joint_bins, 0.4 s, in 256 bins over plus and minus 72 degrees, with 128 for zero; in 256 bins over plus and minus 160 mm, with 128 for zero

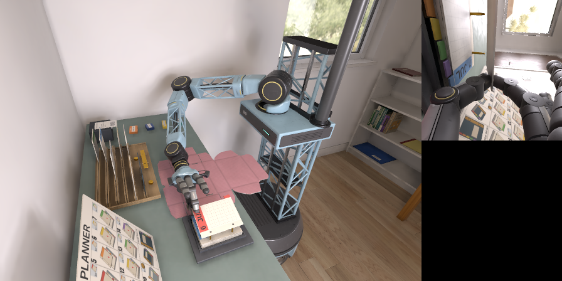R joints 47 99 69 119 3 15 -114, 573 363 95, 1 99 -13, 1 13 99, 0, tips 0 -11 175, 30 95 176, 0 8 178, -30 97 176. Torso joints 504. Base. Camera 728 865 717, -31 -78 -55, -94 35 3

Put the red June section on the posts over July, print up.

128 129 128 128 128 128 128 0 128 128 128 128 128 128 128 128 128 128 128 128 128 128 128 128
